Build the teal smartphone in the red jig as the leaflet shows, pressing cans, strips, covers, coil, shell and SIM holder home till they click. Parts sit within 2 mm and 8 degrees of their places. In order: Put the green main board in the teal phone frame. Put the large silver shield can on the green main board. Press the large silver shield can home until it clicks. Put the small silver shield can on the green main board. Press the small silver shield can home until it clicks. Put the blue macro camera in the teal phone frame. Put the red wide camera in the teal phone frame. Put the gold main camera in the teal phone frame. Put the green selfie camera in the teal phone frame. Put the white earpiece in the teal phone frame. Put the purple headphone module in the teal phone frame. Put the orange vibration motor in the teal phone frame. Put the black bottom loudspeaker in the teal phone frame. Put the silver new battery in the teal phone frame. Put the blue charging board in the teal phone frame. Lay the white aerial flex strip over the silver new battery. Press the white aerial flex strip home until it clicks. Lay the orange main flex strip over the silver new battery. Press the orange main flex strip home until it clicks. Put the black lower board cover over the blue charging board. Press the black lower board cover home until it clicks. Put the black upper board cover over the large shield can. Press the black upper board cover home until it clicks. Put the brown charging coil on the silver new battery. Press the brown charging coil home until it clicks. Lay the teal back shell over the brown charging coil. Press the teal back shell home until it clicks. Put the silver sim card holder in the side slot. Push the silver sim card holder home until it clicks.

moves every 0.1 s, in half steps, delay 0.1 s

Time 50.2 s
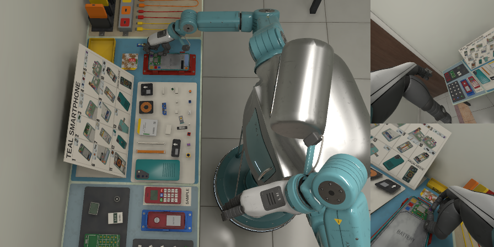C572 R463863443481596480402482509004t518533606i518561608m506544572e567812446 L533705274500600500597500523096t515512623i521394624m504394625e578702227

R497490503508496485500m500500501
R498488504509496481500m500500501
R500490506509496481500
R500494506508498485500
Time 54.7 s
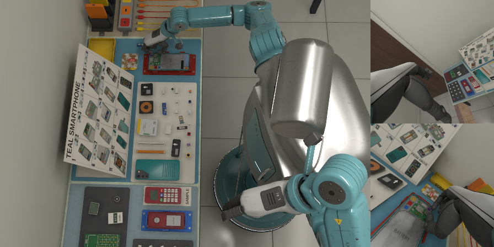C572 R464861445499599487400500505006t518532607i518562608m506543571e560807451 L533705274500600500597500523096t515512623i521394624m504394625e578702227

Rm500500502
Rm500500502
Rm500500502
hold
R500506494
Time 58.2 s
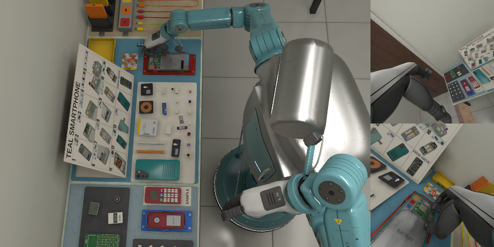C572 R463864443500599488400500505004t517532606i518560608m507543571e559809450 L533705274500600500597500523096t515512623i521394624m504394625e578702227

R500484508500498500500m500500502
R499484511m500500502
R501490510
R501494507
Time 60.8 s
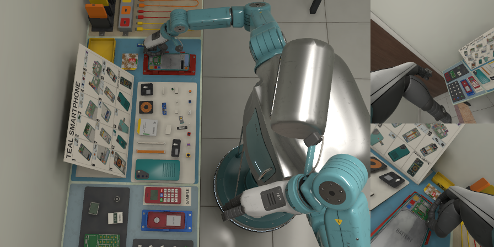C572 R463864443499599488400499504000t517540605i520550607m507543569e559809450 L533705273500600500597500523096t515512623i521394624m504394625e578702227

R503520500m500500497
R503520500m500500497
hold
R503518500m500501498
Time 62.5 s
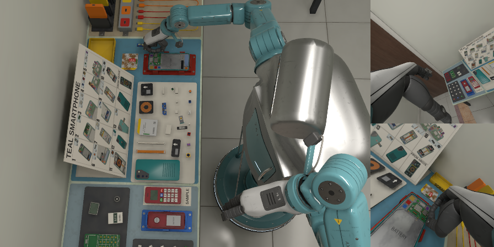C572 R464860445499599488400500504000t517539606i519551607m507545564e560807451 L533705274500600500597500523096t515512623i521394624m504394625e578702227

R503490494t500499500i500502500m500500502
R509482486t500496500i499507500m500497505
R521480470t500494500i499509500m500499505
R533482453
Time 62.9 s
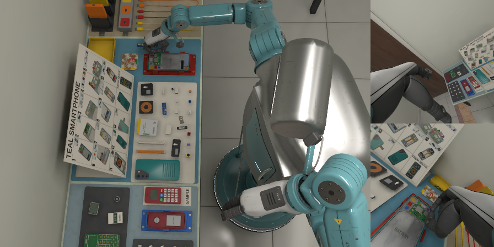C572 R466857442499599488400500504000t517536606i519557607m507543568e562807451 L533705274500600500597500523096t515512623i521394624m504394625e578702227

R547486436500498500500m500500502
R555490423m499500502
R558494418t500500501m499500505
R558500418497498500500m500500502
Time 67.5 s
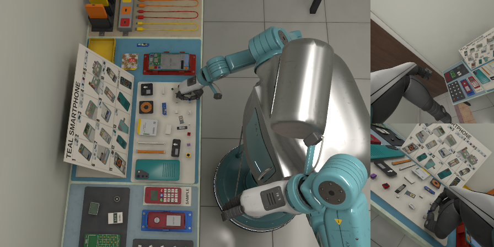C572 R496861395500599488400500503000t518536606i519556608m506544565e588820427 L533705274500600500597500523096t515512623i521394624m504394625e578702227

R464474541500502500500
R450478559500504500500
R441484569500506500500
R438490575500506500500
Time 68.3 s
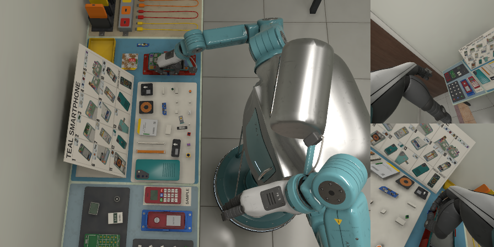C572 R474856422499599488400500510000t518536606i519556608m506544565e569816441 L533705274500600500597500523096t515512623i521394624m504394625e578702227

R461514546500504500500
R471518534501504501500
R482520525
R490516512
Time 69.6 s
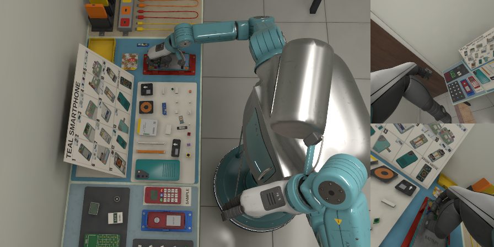C572 R467864431499599488401500513000t518536606i519556608m506544565e564817442 L533705274500600500597500523096t515512623i521394624m504394625e578702227

hold
hold
hold
Rt500501500i500499500
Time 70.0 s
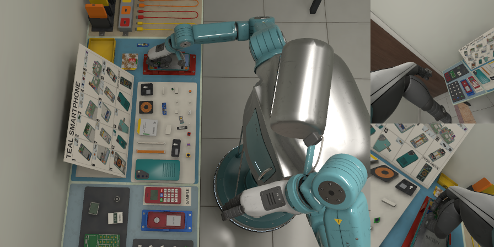C572 R467864431498599488401500513000t518536606i519556608m506544565e564817441 L533705274500600500597500523096t515512623i521394624m504394625e578702227

R500500500t500499500i500501500
R500496500t500498500
R500490503i500502500
R500484506t500499500i500503500m500500503
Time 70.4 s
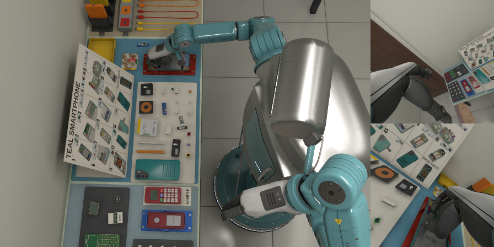C572 R467863431498599488401500513001t518535606i519558608m506544565e564817442 L533705274500600500597500523096t515512623i521394624m504394625e578702227

R501480510m500499506
R501484510i499501499m500500506
R501490507m500500505
R501496504m500500503
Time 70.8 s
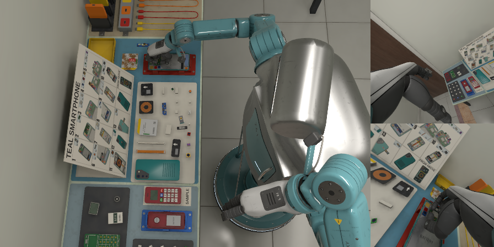C572 R467860433498599488401500513002t518534606i518560608m506543572e564815443 L533705274500600500597500523096t515512623i521394624m504394625e578702227

Rm500500502
hold
hold
R503490492500502500500t500499500i500501500m500500501
R508482482
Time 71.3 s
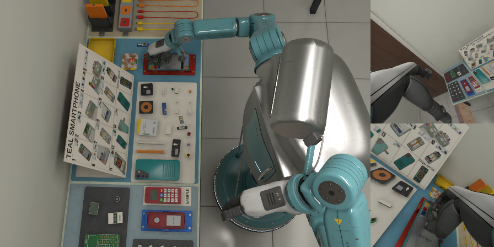C572 R467859433499599488401500513002t518534606i518560607m506543574e564815443 L533705274500600500597500523096t515512623i521394624m504394625e578702227

R516480461499502499500
R524482443499504499500
R533486424500504500500
R541490409500504500500
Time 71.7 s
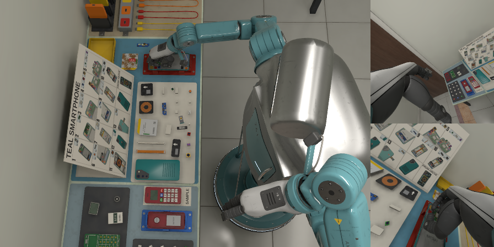C572 R471855423499599488401501516004t518533606i518561608m506543574e567818440 L533705274500600500597500523096t515512623i521394624m504394625e578702227

R543494402500506500500
R542498400500506500500
R540502401500506500500
R541504403499506499500
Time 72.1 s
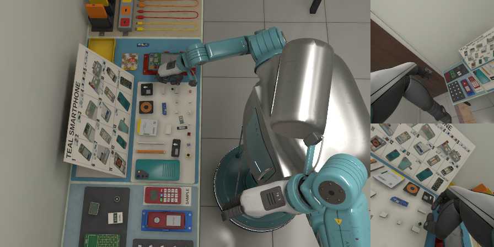C572 R480854402498599489402500520004t518533606i518561608m506543574e571825428 L533705274500600500597500523096t515512623i521394624m504394625e578702227

R544506403499504499500
R543510404500504500500
R538512408500504500500e520518441
R535514417499504501500e506510465
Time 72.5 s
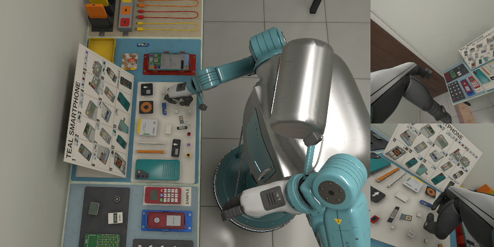C572 R489856381497599488403500524004t518533606i518561608m506543574e576830414 L533705274500600500597500523096t515512623i521394624m504394625e578702227

R532516428499504499500e498506483
R527518440499504499500e490504492
R521518454e495502491
R514520468500502500500e505502487
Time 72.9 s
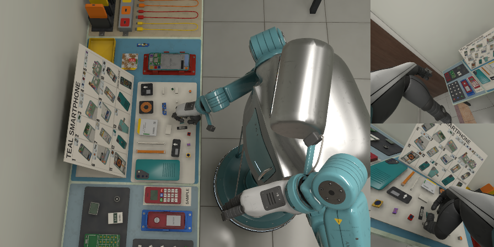C572 R495859366497599488404500527004t518533606i518561608m506543574e575831411 L533705274500600500597500523096t515512623i521394624m504394625e578702227

R508516482
R503512492
hold
R500502500
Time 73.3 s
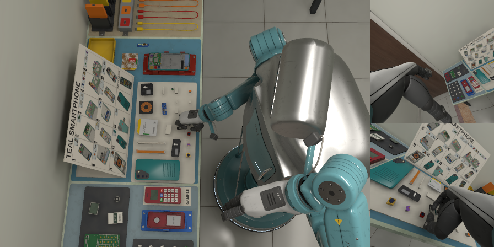C572 R496862363497599488404500527004t518533606i518561608m506543574e576831409 L533705274500600500597500523096t515512623i521394624m504394625e578702227

hold
hold
R499510493e494502503
R498518489e488502505
R498524489e491502502
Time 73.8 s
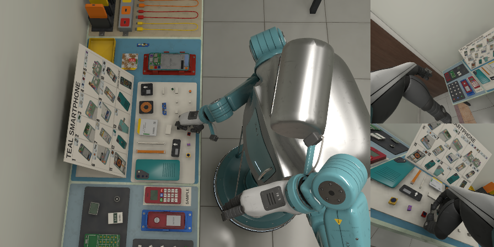C572 R496864362497599488404500527004t518533606i518561608m506543574e575831410 L533705274500600500597500523096t515512623i521394624m504394625e578702227

R499524490
R500518494
R500508497
R500504500
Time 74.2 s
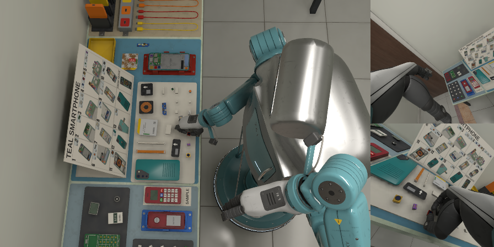C572 R496868360497599488404500527004t518533606i518561608m506543574e574832410 L533705274500600500597500523096t515512623i521394624m504394625e578702227

hold
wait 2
Rt500505500i501495500
hold
Ri500495500
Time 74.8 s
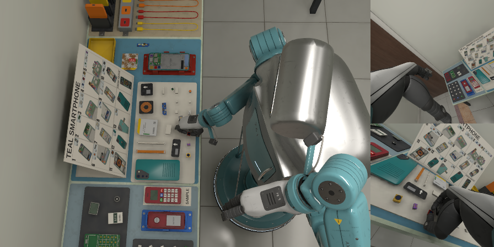C572 R496868360497599488404500527000t518535606i519559608m506543574e574831410 L533705274500600500597500523096t515512623i521394624m504394625e578702227

Rt500499499i500499499
Rt500501498i500497498m500500498
Rt501502498m500500497
R500498500t501504498i501497498m500500497
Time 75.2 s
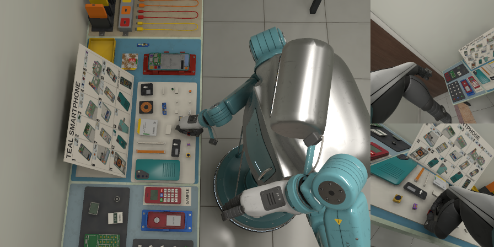C572 R496868360497599488404500527001t518535606i518558608m507543573e574831410 L533705274500600500597500523096t515512623i521394624m504394625e578702227

R500496500m500500497
R500488500m500500497
R500480500t500504499m500500497
R500478500m500500497
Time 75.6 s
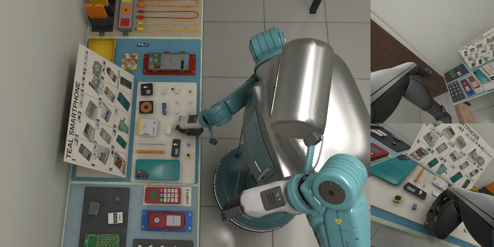C572 R496866360497599488404500527001t518535606i519558608m507543569e574832409 L533705274500600500597500523096t515512623i521394624m504394625e578702227

R500482500
R500488500m500500497
hold
hold
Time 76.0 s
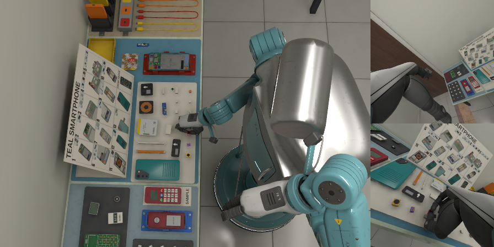C572 R496863360497599488404500527001t518535607i519558608m507543566e574832409 L533705274500600500597500523096t515512623i521394624m504394625e578702227

hold
R495490507501498501500
R491482517
R483478537500496500500
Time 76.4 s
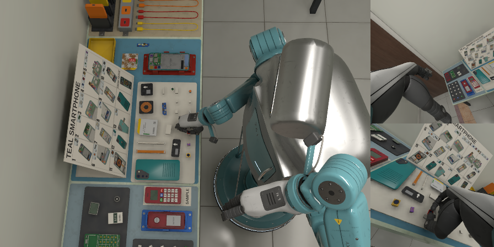C572 R495861361496599488404500526001t518535607i519558608m507543565e573832410 L533705274500600500597500523096t515512623i521394624m504394625e578702227

R473478557
R464480576500494500500e474482567
R456484589500492500500
R453488597500492500500
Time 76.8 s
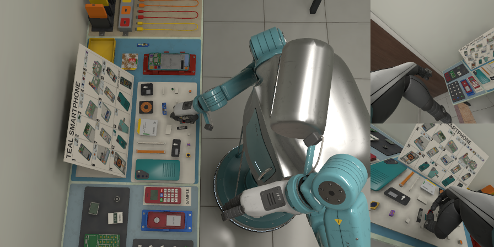C572 R489857375497599488403500523001t518535607i519558608m507543565e569828423 L533705274500600500597500523096t515512623i521394624m504394625e578702227

R451492598500494500500
R453494597501494501500
R453496597501492501500
R454500598500492500500
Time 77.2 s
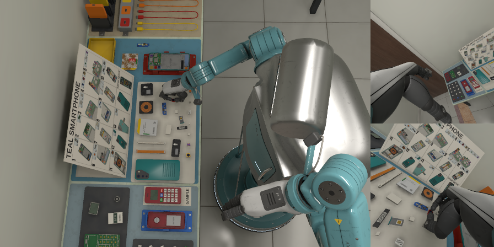C572 R479855396497599488402499518001t518535607i519558608m507543565e565819438 L533705274500600500597500523096t515512623i521394624m504394625e578702227

R453502597500494500500
R456506591500494500500e482454549
R458508584500494500500
R464510573500494500500
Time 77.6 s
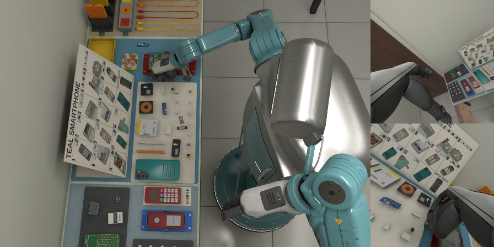C572 R470856416498599488401500512001t518535607i519558608m507543565e562810449 L533705274500600500597500523096t515512623i521394624m504394625e578702227

R472512561
R478516547501496501500
R483516535
R491514519
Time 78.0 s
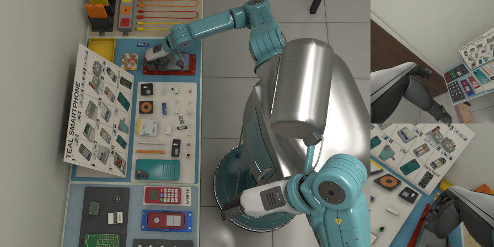C572 R464859429499599488400500509001t518535607i519558608m507543565e559806452 L533705274500600500597500523096t515512623i521394624m504394625e578702227

R497512508
hold
hold
hold
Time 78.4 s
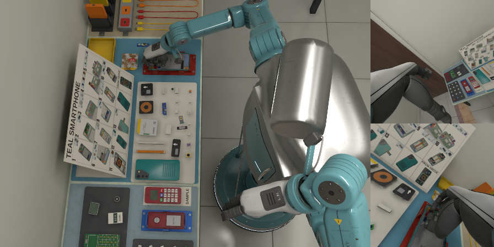C572 R463861430498599488400499509001t518535607i519558608m507543565e559806452 L533705274500600500597500523096t515512623i521394624m504394625e578702227

R501508499
R503514497499500499500
R501512499
hold
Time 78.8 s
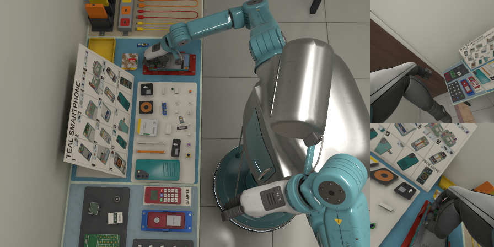C572 R464863430499599488400500509001t518535607i519558608m507543565e559807452 L533705274500600500597500523096t515512623i521394624m504394625e578702227

hold
hold
Rt500502499i500499500m500501500
Rt500499500i500499500m500499500
R500498500i500501500m500499500
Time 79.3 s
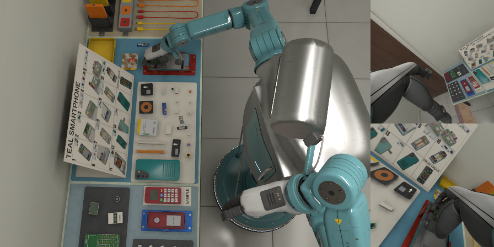C572 R464863430499599488400500509001t518535606i519558608m507544565e559807452 L533705274500600500597500523096t515512623i521394624m504394625e578702227

R500494500t500498500i500502500m500499500
R500488503t500499500m500500501
R501482507m500500505
R501482510i499501500m500500506
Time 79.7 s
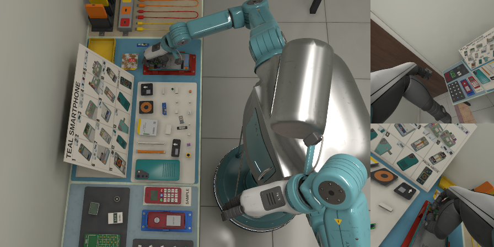C572 R464861431499599488400500509003t518534606i519560608m507543566e559806452 L533705274500600500597500523096t515512623i521394624m504394625e578702227

R501486510m500501506
R500492506m500501504
R500496503m500500502
Rm500500502
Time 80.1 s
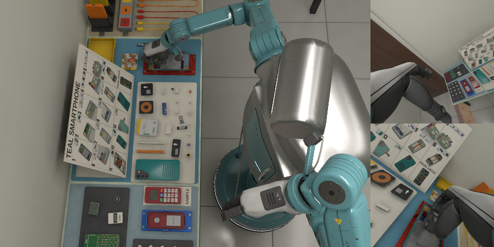C572 R464859432499599488400500509003t518533606i518561608m507543573e559804453 L533705274500600500597500523096t515512623i521394624m504394625e578702227

hold
hold
R502510493t500505500i501495500
R501520486
R501518489i501495500
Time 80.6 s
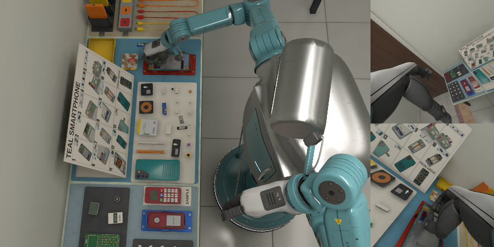C572 R464860431499599488400500509000t518536607i519558608m507543574e559806452 L533705274500600500597500523096t515512623i521394624m504394625e578702227

R500512494i501495500
R501508499i500495500
R500506500t500501500
R499504501t500504500
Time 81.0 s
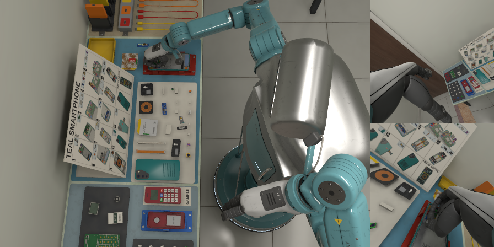C572 R464863430499599488400500509000t518538607i519552608m507543574e559807452 L533705274500600500597500523096t515512623i521394624m504394625e578702227

hold
R497502500t500503498i501496498
R497502500t501511492i502489492m500500498
R497502500t503518487i504483486m500500497
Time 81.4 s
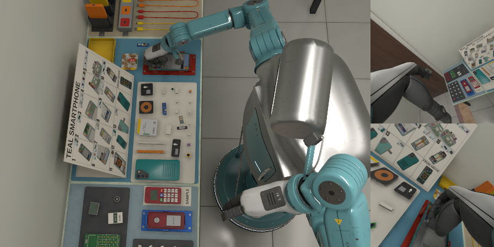C572 R464863430499599488400500509000t518540606i519551608m507543574e558807452 L533705274500600500597500523096t515512623i521394624m504394625e578702227

R497500500t503520486i504482486m500500497
R497498500m500500497
R499494501m500500497
R501486507m500500497
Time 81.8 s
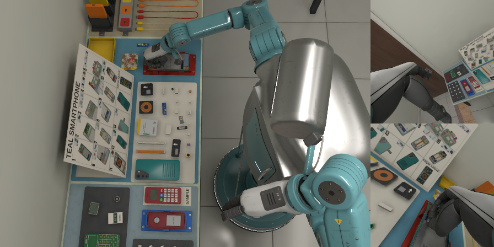C572 R463863430499599488400500509000t517541606i519550607m507543570e558807452 L533705274500600500597500523096t515512623i521394624m504394625e578702227

R501478510m500500497
R501482510m500500497
R501490507t503516489i503485489m500500497
R501496504t502511492i502490492m500500497
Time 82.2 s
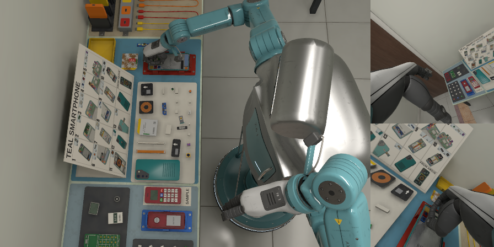C572 R463859432499599488400500509000t517541606i519550607m507543566e559805453 L533705274500600500597500523096t515512623i521394624m504394625e578702227

Rt501507495i501494495m500500497
Rt501502497i501498498m500500497
Rt500499499i499501500m500501498
R500498497t500499500m500501500
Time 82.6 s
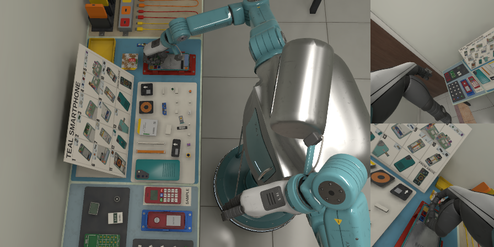C572 R464859432499599488400500509000t517540605i521550606m507544562e559804453 L533705274500600500597500523096t515512623i521394624m504394625e578702227

R503492492500498500500t500497500i499504501m500500503
R508486482t500493501i499509501m500498507
R515482462500498500500t500491501i499512501m499499511
R521484443500498500500i498509501
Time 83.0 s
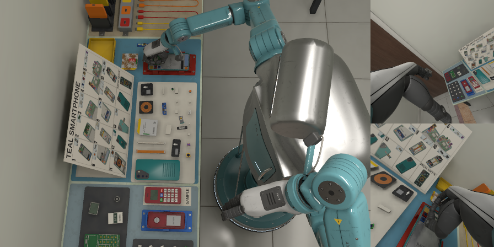C572 R465857430499599488400500508000t517535606i519558608m507543567e560805453 L533705274500600500597500523096t515512623i521394624m504394625e578702227

R528488423500496500500t500497500i499504500
R533490411500496500500
R534494404500496500500
R536496403500496500500
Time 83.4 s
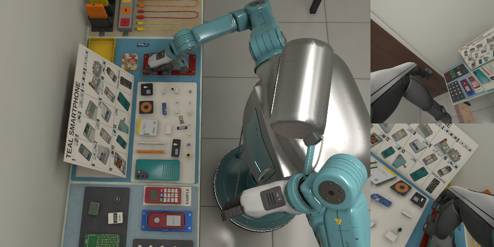C572 R471854413499599488400500505008t517530606i518564608m506543574e561810448 L533705274500600500597500523096t515512623i521394624m504394625e578702227

R536500403500496500500i499499500
R536502403500494500500t500501501
R536502403i500499500
R536504403499496499500t500501500
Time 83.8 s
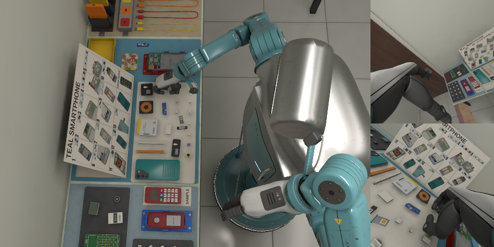C572 R478854392499599489400499502007t517531607i518563608m506543574e561819439 L533705274500600500597500523096t515512623i521394624m504394625e578702227

R536506403499496499500
R534506404500494500500
R534508404500494500500e494534437
R536512405e497532435
